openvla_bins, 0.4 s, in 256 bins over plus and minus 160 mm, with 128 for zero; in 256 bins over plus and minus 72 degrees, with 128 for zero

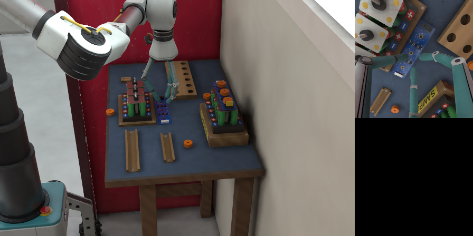R -40 -64 1486, 0 84 54, 99 -8 11, 25, tips 0 -19 199, 16 10 199, -17 10 200. Camera 804, -1 -84 -55

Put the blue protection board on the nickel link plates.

127 130 129 128 128 128 27 128 132 128 124 125 128 132 125 128
